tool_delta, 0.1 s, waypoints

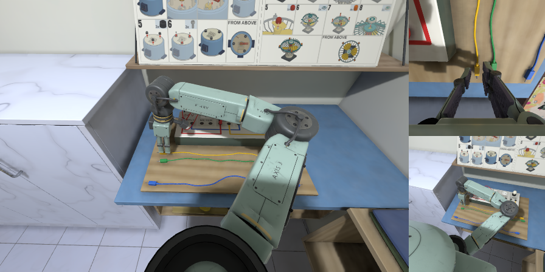R -156 486 416, -13 99 0, -1 0 -100, 24. Base. Camera 1348, 0 72 70, 100 0 0

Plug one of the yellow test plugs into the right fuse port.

R503500523500500498500 B500500500
